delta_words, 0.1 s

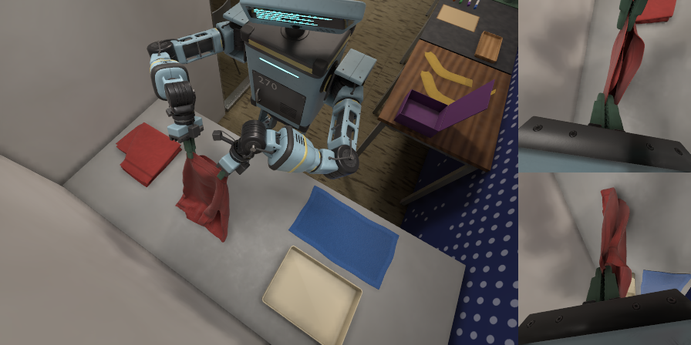R -209 722 406, 4 86 -50, 51 41 75, 3. L -96 713 324, -49 86 -16, 52 43 74, 4. Base. Camera 1907, 3 90 43, 100 -4 0

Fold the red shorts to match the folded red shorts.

R right 1 up 1 away 2 tipaway 0 open 1 L right 1 up 1 away 2 tipaway 0 close 4 B500500500
